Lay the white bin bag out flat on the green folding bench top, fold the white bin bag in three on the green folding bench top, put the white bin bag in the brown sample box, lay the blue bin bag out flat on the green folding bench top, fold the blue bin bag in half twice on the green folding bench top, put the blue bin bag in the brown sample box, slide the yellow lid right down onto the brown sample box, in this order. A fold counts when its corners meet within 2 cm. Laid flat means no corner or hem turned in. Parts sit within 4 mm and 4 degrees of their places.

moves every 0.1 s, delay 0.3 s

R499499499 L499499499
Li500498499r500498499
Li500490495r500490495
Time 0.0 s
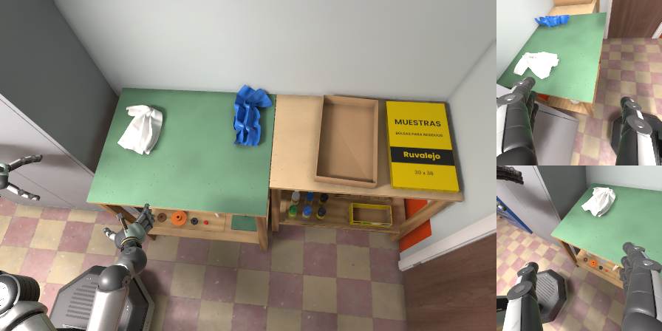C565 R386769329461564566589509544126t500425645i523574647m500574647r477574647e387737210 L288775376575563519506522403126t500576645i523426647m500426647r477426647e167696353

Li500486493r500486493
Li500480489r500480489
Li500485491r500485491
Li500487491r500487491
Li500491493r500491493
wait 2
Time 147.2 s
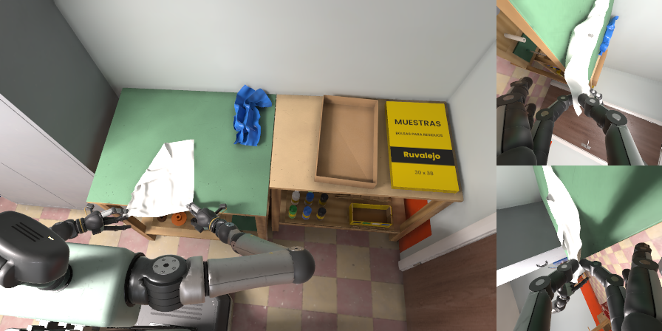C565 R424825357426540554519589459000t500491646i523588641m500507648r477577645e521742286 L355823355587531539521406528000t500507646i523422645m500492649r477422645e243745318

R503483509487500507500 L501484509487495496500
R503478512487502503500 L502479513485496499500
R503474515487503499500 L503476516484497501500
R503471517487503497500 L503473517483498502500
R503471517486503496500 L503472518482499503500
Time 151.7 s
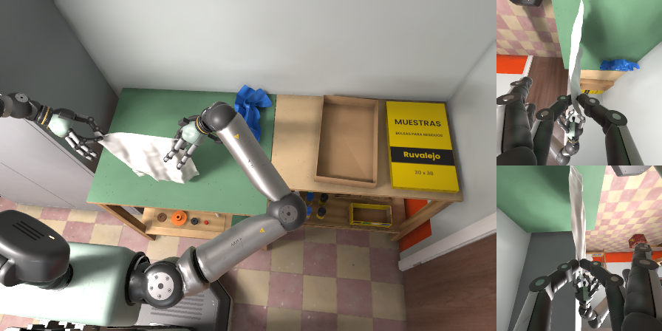C565 R432736387430571510489503401000t500491646i523588641m500507648r477577645e515704312 L363736395570571495511496599000t500507646i523422645m500492649r477422645e259702346

hold
hold
hold
hold
hold
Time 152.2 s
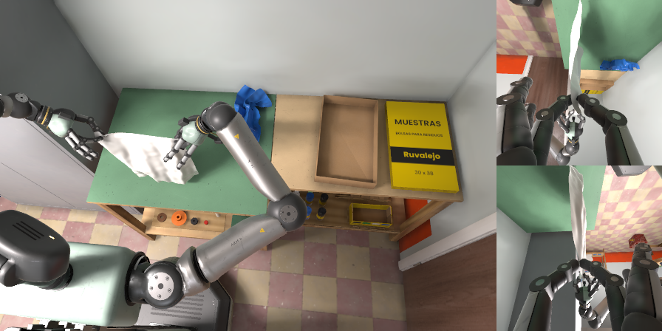C565 R432736387430571510489503401000t500491646i523588641m500507648r477577645e515704312 L363736395570571495511496599000t500507646i523422645m500492649r477422645e259702346

hold
hold
hold
hold
hold
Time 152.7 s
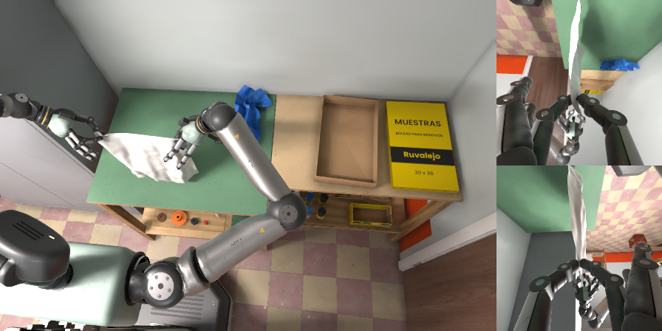C565 R432736387430571510489503401000t500491646i523588641m500507648r477577645e515704312 L363736395570571495511496599000t500507646i523422645m500492649r477422645e259702346

R499499495 L499500495499500500500
R499500490499500500500 L499500490498500500500
R498500483497500500500 L498500482497500500500
R496500476496500501500 L496500476497500500500
R495500469495500501500 L495500470496500500500
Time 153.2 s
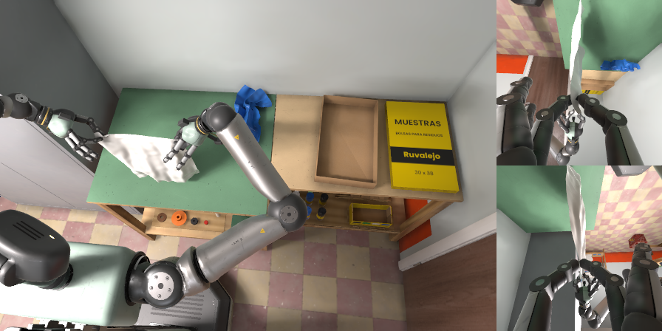C565 R431736386430571510489503401000t500491646i523588641m500507648r477577645e515705312 L363736394570571494511497599000t500507646i523422645m500492649r477422645e259703346

R495500466495500501500 L495500466495501501500e490500488
R495501465495500501500e507503482 L495500465494501501500
R496501466495500501500e506502482 L495500466494500501500
R496501466494499500500 L495501466495500500500
R495501466494499501500 L495501466495500500500
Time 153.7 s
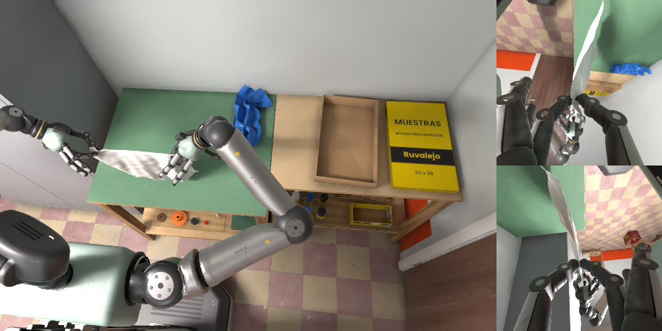C565 R429736371429571505488495401000t500491646i523588641m500507648r477577645e518707305 L361736379570571488511505599000t500507646i523422645m500492649r477422645e254704341

R495501469495500501500 L495501469495500501500
R496501474496500500500 L496500474495501501500
R497500481497499500500 L498500481496501500500
R498500488498499501500 L499500488
R499500495
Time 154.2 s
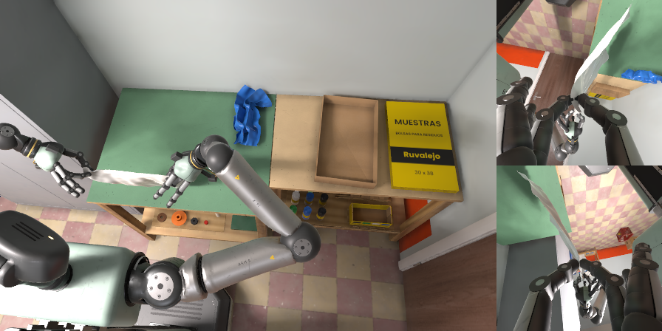C565 R427737353429570498488485402000t500491646i523588641m500507648r477577645e522709295 L358737361569570482511515598000t500507646i523422645m500492649r477422645e247707333

R500500498499500500500 L499499498
hold
hold
hold
L500500498
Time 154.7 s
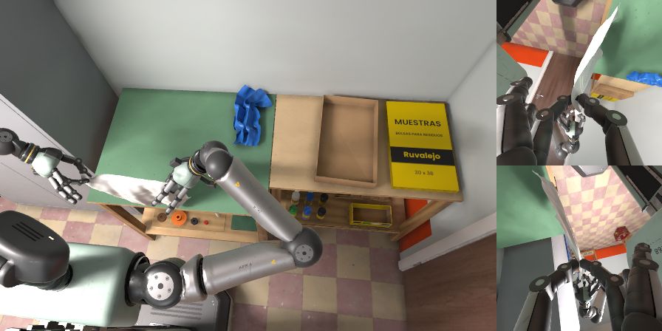C565 R427737349428570496489482402000t500491646i523588641m500507648r477577645e523710292 L358737357569570480511517598000t500507646i523422645m500492649r477422645e246708330

hold
hold
hold
hold
hold
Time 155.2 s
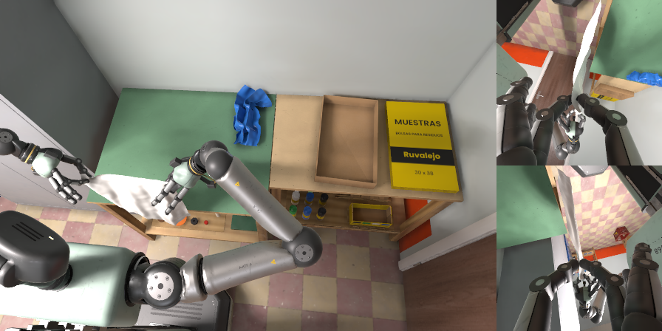C565 R427737349428570495489482402000t500491646i523588641m500507648r477577645e523710292 L358737357569570480511517598000t500507646i523422645m500492649r477422645e246708330

hold
hold
R499501499 L500501499
R499503499 L500503499
R500508498 L499508499
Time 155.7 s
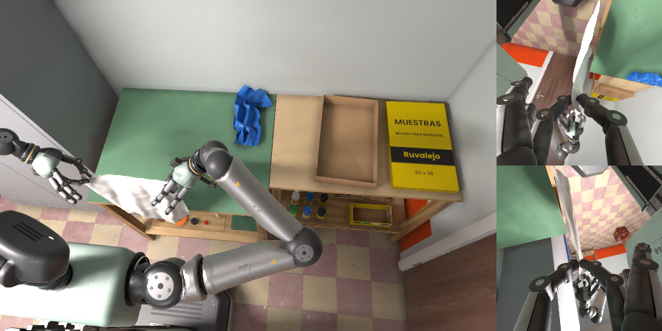C565 R427737349428570495489482402000t500491646i523588641m500507648r477577645e523710292 L358737357569570480511517598000t500507646i523422645m500492649r477422645e246708330

R500513499 L499513499499500500500
R500520499 L500520499
R500525499 L500525499
R500527499 L500527499
R500528499499500500500 L500528498
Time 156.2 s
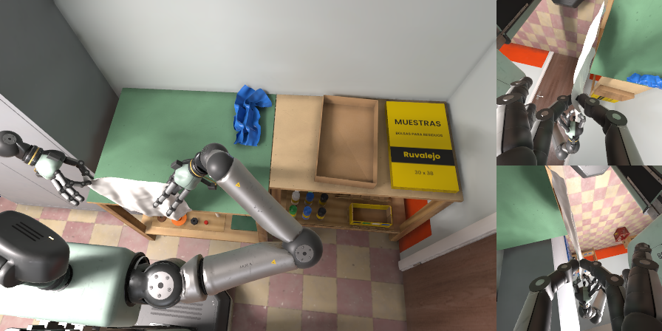C565 R427742349428570495489482402000t500491646i523588641m500507648r477577645e523711291 L358742357569569479511518598000t500507646i523422645m500492649r477422645e246709330

R500528499 L500528498499500500500
R500528499 L500528499
R501528499 L499528500
R501527499 L499528499500499501500
R500528499499501500500 L500528499e501504502
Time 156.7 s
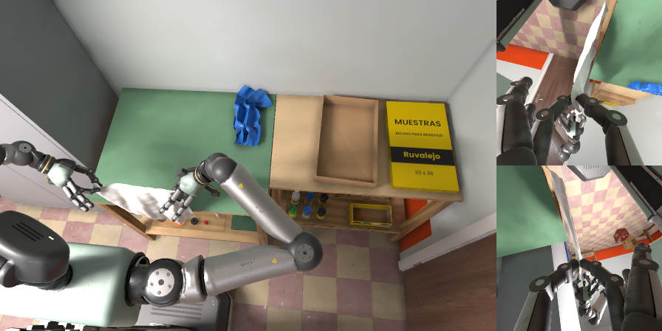C565 R427758349428569494489481402000t500491646i523588641m500507648r477577645e523716290 L358758357569569478512519597000t500507646i523422645m500492649r477422645e245714330

R500528500e500505503 L500528499499500500500
R500528500e498503503 L500528500
R500528499 L500528499
R500528499499500500500 L499528498499499501500
R500527499498501499500 L500527499498498501500
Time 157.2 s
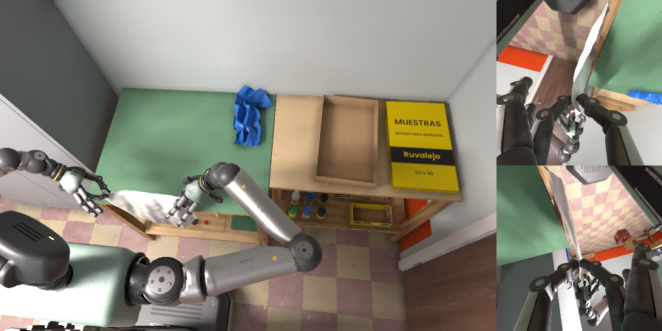C565 R427774349428569494489480403000t500491646i523588641m500507648r477577645e524720290 L358773357569569478511521597000t500507646i523422645m500492649r477422645e245718331

R500528499497503499500 L500529500497497501500
R501528500496504500500 L500528500497496501500
R501528500495505500500 L500528499496495501500
R500527500495505499500 L500527499495495502500
R500528500495506499500 L500528500495495502500
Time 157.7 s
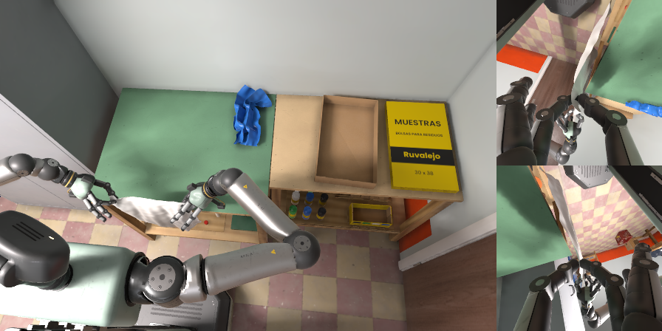C565 R427788349428569493487477404000t500491646i523588641m500507648r477577645e523723293 L358788357569569477509524597000t500507646i523422645m500492649r477422645e246723333

R500528500495506499500 L500528500496495502500
R500527500495505499500 L500527500496495502500
R500527500495505500500 L500527501495494502500
R501524504494507500500e497505508 L500524503493492502500
R501520507492509499500 L501520506492491503500
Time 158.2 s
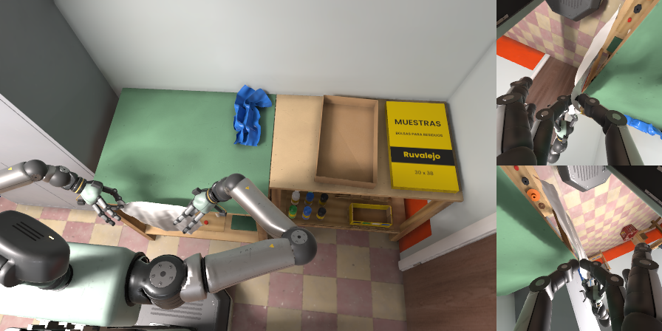C565 R427806349428569493476467409000t500491646i523588641m500507648r477577645e522728296 L359805357568569477498533594000t500507646i523422645m500492649r477422645e249729335

R502515510490511499500 L502516510491489503500e508506509
R502513511489512499500 L502513512489488503500e509505510
R502511513488513499500 L502511513488487504500e509505510
R502510512488513499500 L502510513489488504500
R502505508493508499500 L501505508494492503500
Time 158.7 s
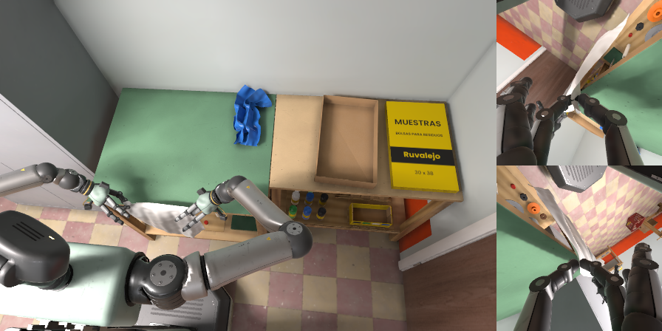C565 R428817353428569494462453420000t500491645i523588641m500507648r477577645e520732301 L359817361569569478481547586000t500507646i523422645m500492649r477422645e252735339

R500501502
hold
hold
R500499499
hold
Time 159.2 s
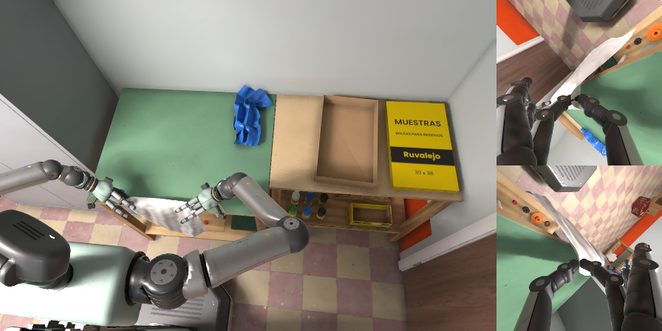C565 R429821358428569495451444433000t500491645i523588641m500507648r477577645e518734305 L360821366569570479467556576000t500507646i523422645m500492649r477422645e255737342

hold
R501504506495506500500 L501504505495494501500
R502508512489512499500 L502509512490489503500
R502509516488512499500 L503510517489488503500
R502507519490511500500 L503507519491489503500
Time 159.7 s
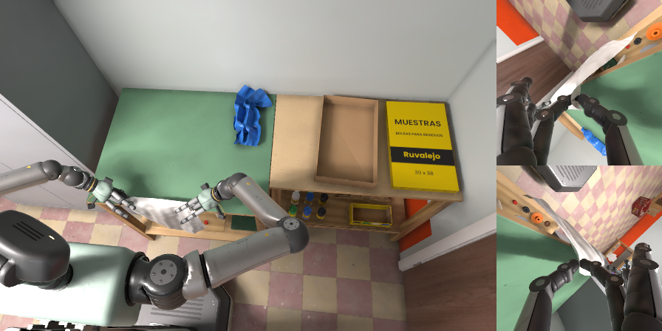C565 R429821358428569495450444434000t500491645i523588641m500507648r477577645e518734305 L360821366569570479466556575000t500507646i523422645m500492649r477422645e255737342

R503504521493510500500 L502504521493490503500
R503501522495509499500 L503501522494491502500
R503500524495508499500 L503500523495492501500
R503500525495508500500 L503500525495492501500
R503500525495508500500 L503500526496492502500
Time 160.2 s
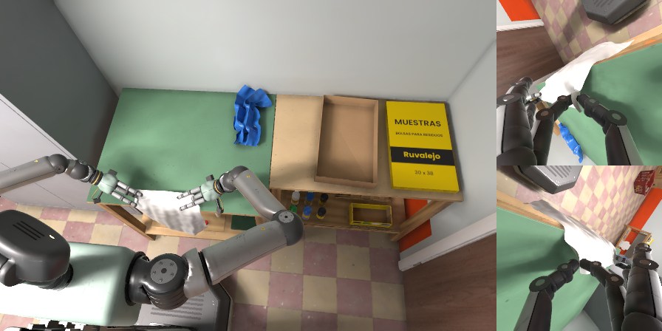C565 R430825369428570497438434458000t500491645i523588641m500507648r477577645e515738310 L361825377569570481449566555000t500507646i523422645m500492649r477422645e259740346

R503500525496508500500 L503500525496493502500
R503499526496507500500 L503500525496493501500
R503500525495507500500 L503500525496492501500
R503499525496508499500 L503500524496492501500e515499513
R503499525496508499500 L503500525496492502500e516499513
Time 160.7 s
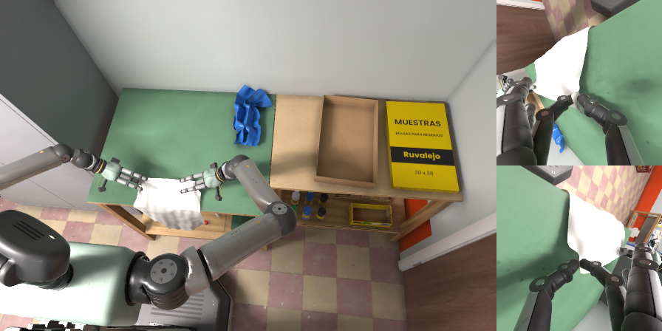C565 R432826383428570501432431474000t500491645i523588641m500507648r477577645e511740317 L363826391570570485440569541000t500507646i523422645m500492649r477422645e265741351

R503499524496507500500 L503499525497493502500
R503500524498506500500 L503499524498494501500
R503500524501504499500 L503500524500496500500
R502499524503503499500 L503500524503497500500
R503499523504501499500 L503500523505499500500
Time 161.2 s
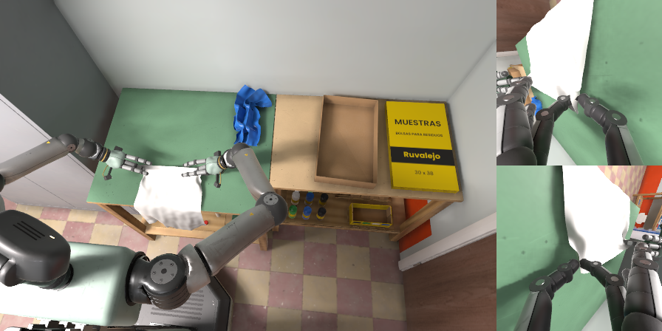C565 R433826396429570504430430488000t500491645i523588641m500507648r477577645e505741326 L365826404570571489434570528000t500507646i523422645m500492649r477422645e272742357

R503500522505500499500 L502500522506500499500
R502500522506501499500 L503500522506500499500
R503500522506501499500e488499513 L503500522506499500500
R503500522506500499500 L503499522506499500500
R503499523506500499500 L502500522506500499500
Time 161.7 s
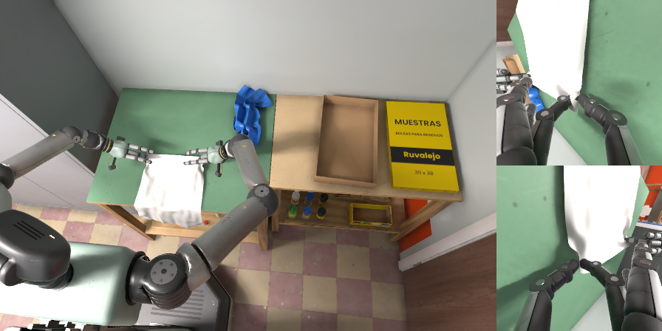C565 R435827411430571512428432487000t500491645i523588641m500507648r477577645e499742333 L366827419571570496433569529000t500507646i523422645m500492649r477422645e279743361

R503500522506500499500 L502500522506500499500
R502499522506500499500 L503500522506500499500
R502500521507501499500 L503499522506500499500
R503500521507501499500 L503499522507500499500
R503500520507500499500 L503500520508499500500
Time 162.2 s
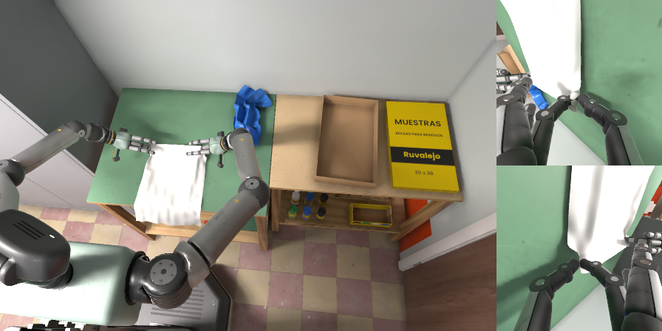C565 R436827425431570519427434479000t500491645i523588641m500507648r477577645e492742339 L368827433572570504434566537000t500507646i523422645m500492649r477422645e287743365

R502500521508500499500 L502501520508499500500
R502501520508500499500 L502501520508500499500
R502500519508500499500 L503500520508500499500
R502500520509501499500 L503500520508499499500
R502500519509501499500 L503500519508499499500
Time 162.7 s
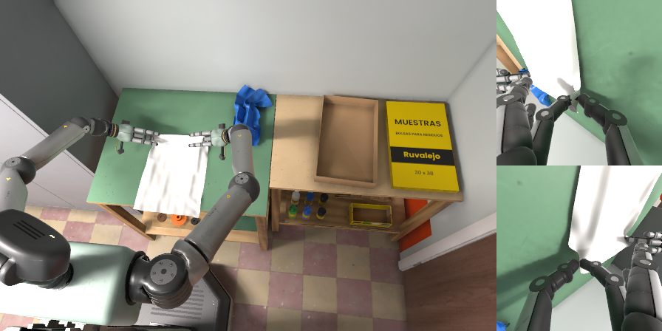C565 R438828437432568529427439471000t500491645i523588641m500507648r477577645e485744344 L369828445572568513435561545000t500507646i523422645m500492649r477422645e295745367

R502500518508500499500 L502501517508500499500
R502500515506500499500 L501500515507500499500
R501500510505501499500 L501499510505500499500
R500499506 L501499506503500500500
R500498501 L500499501502499500500
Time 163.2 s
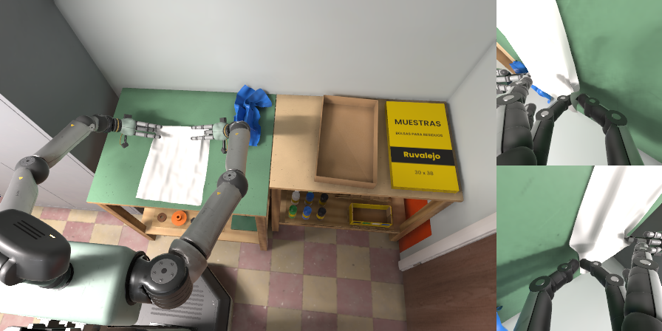C565 R439829449433564538426445462000t500491645i523588641m500507648r477577645e475747348 L371829457574564522436555554000t500507646i523422645m500492649r477422645e304748369

R500497498501500500500
R500498497
hold
hold
hold
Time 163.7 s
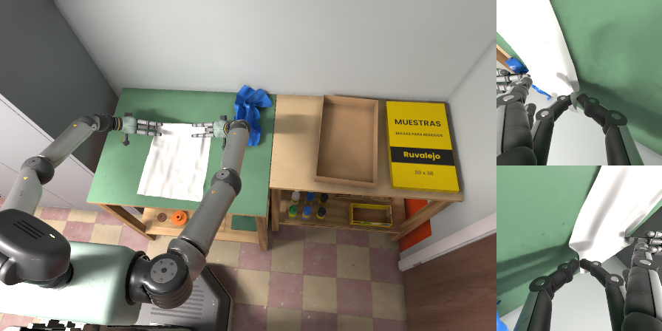C565 R440829452433562541425447460000t500491645i523588641m500507648r477577645e470749350 L371829460574562525436553555000t500507646i523422645m500492649r477422645e308749369

L500498497500501500500
R499498496
R499497495 L500498498500500500500
R499497495
hold
hold
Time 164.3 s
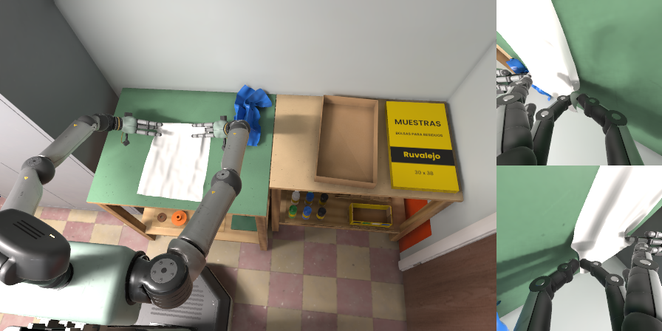C565 R440829452434562541425447460000t500491645i523588641m500507648r477577645e470749350 L371829460574562525436553556000t500507646i523422645m500492649r477422645e309749369

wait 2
Rt500509495i500503498m500485492r500504498 Lt500491495i500496498m500518491r500496498
Rt500500498i500504497m500496496r500513493 Lt500501498i500487493m500505495r500487493
Rt500492499i500510492m500507498r500519489 Lt500510499i500478487m500494497r500486492
Rt500490500m500510499r500517489 Lt500512500i500483489m500491498r500480487
Rt500490501i500509493m500511501r500512491 Lt500512500i500487490m500490499r500487491
Rt500495500m500506501r500508493 Lt500506500i500496496m500494500r500490492
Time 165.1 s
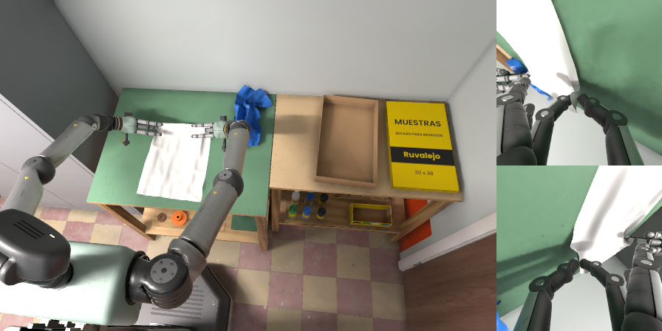C565 R440829452434562541425447460000t500491645i523589640m500508647r477582643e472748349 L371829460574563525436553556000t500507645i523418643m500492648r477418643e309749369

Rt500498500 Li500493494m500498501
Li500496496m500500501
Ri500504497 L500499497
R499499497 Li500498498
Ri500504497
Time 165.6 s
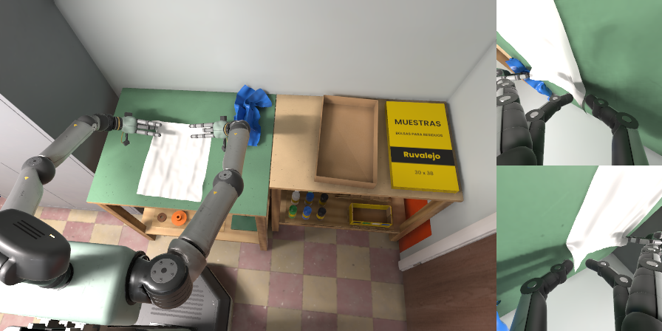C565 R440829452434562541425447460018t500482645i523596635m500517646r477601630e472748349 L371829460574563525436553556018t500519645i523401633m500483646r477399630e309749369

Ri500504496
L499499497
R499499497i500503497
R500499497i500503498 L499499498
R501499497 L497499498
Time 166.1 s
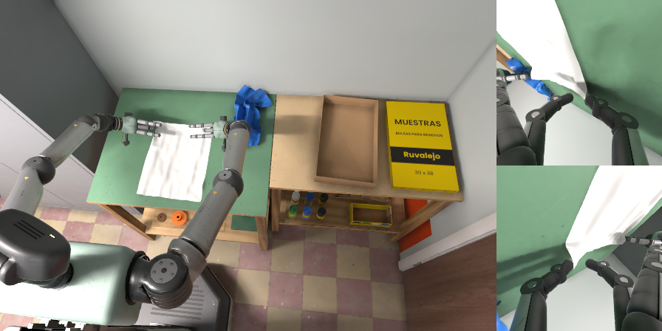C565 R439829452434562541425447460018t500481645i523600631m500517646r477602629e472748349 L371829460574563525436553556018t500519645i523397629m500483647r477398629e309749369

R504498497 L493499498
R507498496 L489499499
R510497495 L486497499
R512496494500499499500t500499500m500501500 L485496498501501501500m500499500
R510492493502497497500t500495500m500504500 L486492496503502502500t500504500m500496500
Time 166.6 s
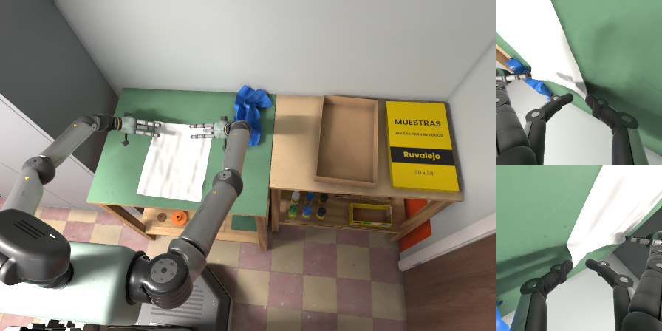C565 R440829452434562541425447460018t500481645i523601630m500517646r477602629e471749349 L370829460574563525436553556018t500519645i523397629m500483647r477398629e309749369

R505487491504496494500t500494500m500506500 L490488493505504504500t500506500m500494500
R501483488505494491500 L494482490507507507500
R498479486506491489500 L500479487509509509500
R495477486507490488500m500501500 L502477486510509510500
R494477486508490487500 L502477485510510510500e484473501
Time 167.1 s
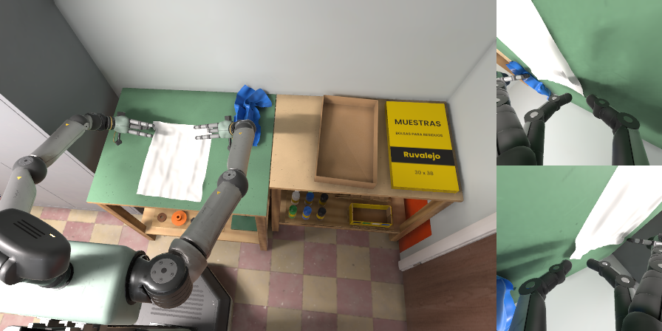C565 R446827450435564541424451456024t500478645i523602629m500520646r477602629e478745347 L362827460573564525436549560023t500521645i523397629m500480647r477398629e301746369

R494478486508490488500 L502477485510511510500
R494479485507489488500 L502479484509511510500
R494482481505488489500e508477497 L503482481508511510500
R493484478503487490500e505476498 L502485477506513509500
R493487475502486490500 L502487474505514509500
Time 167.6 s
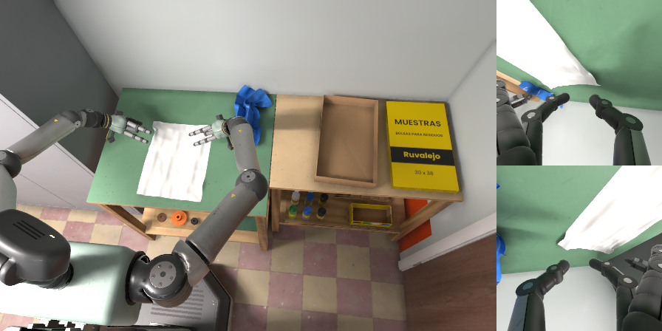C565 R444815443443572540426476437030t500476645i523602629m500523647r477602629e492733341 L363815453564572525442524578030t500525645i523397629m500477647r477398629e289732368

R492489473501486490500 L502489472504514509500
R493490471501485490500 L503490470503515509500
R493490472500485491500 L502490470502515509500
R492490472500485491500 L502490470502515510500
R492490471500485490500 L503490471503515510500
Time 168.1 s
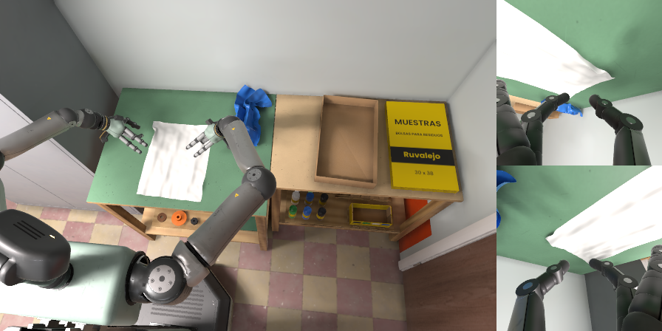C565 R441808431450581531441495419030t500475645i523602629m500523647r477602629e497721338 L365808440556580519461505592030t500525645i523397629m500477647r477398629e284720367

R492490471500485490500 L503490470503515509500
R492491471500485490500 L502490470503515509500
R493491473501486491500 L502491472503514509500e509480501
R493492476501487492500 L503491474502513508500
R495494481500491494500 L502494480501510506500
